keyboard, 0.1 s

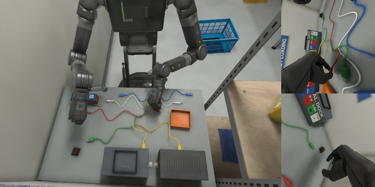R -330 775 266, -49 87 -8, 17 0 -99, 15, tips 15 26 125, 15 68 126, 6 43 74, -10 40 66, -21 39 59. L 78 867 353, 37 81 -46, 75 3 67, 0, tips 15 -37 125, 16 -58 127, 6 -44 68, -10 -41 60, -21 -40 54. Base. Camera 901, -2 89 46, 100 3 0

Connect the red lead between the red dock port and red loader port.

L> f5 w1 e1
